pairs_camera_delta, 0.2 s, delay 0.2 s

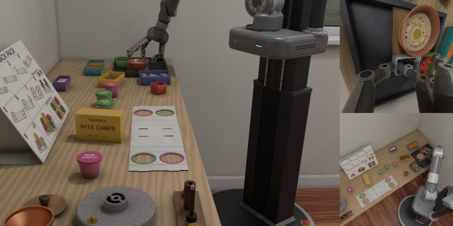R -111 -278 2058, -38 87 30, -92 -33 -20, 1, tips 0 -15 175, 30 100 175, 0 10 178, -30 105 172. Base. Camera 521, 2 -94 -35

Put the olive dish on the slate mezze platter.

position x=+0 y=+0 z=+0 rotation rx=+0.0 ry=+0.0 rz=+0.1 grip=+15 thumb thumb_x=+0 thumb_y=-7 thumb_z=+0 index index_x=+0 index_y=+14 index_z=-9 middle middle_x=+0 middle_y=+8 middle_z=+0 ring ring_x=+0 ring_y=+8 ring_z=-5
